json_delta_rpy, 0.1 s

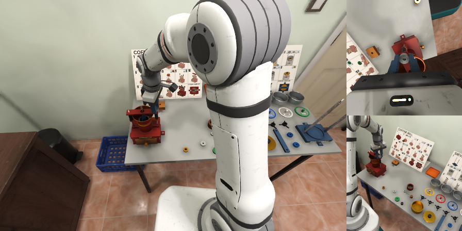R 459 275 207, 0 0 -100, -99 15 0, 25. Base. Camera 0 156 731, 63 5 -78, 8 -100 0

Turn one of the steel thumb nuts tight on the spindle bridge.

{"arm": {"rotation": {"roll": 0.0, "pitch": 0.0, "yaw": -7.9}, "grip": 0.13}}
